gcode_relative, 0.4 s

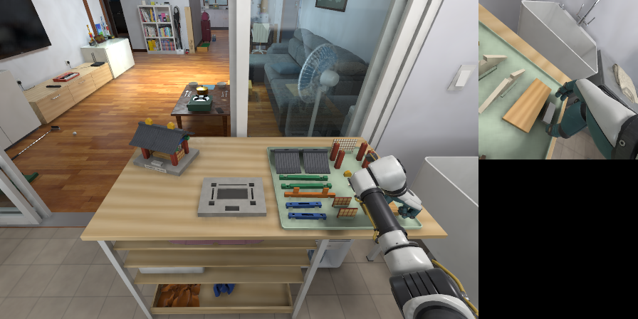R 415 -651 49, -1 0 -100, -24 -97 0, 63, tips 15 8 125, 24 86 126, 6 86 126, -10 40 67, -21 39 60. Base. Camera 92 -30 630, 77 -22 -60, -27 -96 1

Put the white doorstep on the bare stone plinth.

G91 G1 X0.1 Y-0.1 Z-7.1
